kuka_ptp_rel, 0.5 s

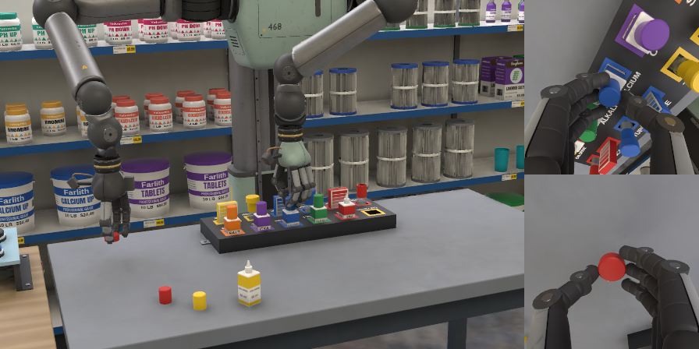R joints 77 92 -119 109 -49 -13 -55, 270 -520 61, 1 0 -100, -92 39 -1, 30, tips 0 -24 145, 23 18 146, 0 23 147, -23 19 146. L joints 89 -12 -121 101 -59 -6 -133, 304 -95 98, 0 0 -100, -91 -43 0, 19, tips 0 16 144, 23 -11 146, 0 -20 148, -23 -12 146. Torso joints 915. Base. Camera 1908 -711 608, -92 31 -25, 33 94 -3

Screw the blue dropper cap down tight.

R: PTP_REL {A1 -0.11, A2 -0.16, A3 -0.16, A4 -0.10, A5 0.29, A6 -0.05, A7 0.02}
R: GRIP(14.9)
L: PTP_REL {A1 -3.65, A2 1.89, A3 3.08, A4 -0.69, A5 -4.44, A6 -2.71, A7 8.17}
L: GRIP(32.3)
L: SET_thumb({thumb_x 0.0, thumb_y 9.4, thumb_z -0.3})
L: SET_index({index_x 0.0, index_y -10.3, index_z 0.5})
L: SET_middle({middle_x 0.0, middle_y -7.9, middle_z -0.6})
L: SET_ring({ring_x 0.0, ring_y -9.9, ring_z 0.6})
SET_torso({t1 1.5})
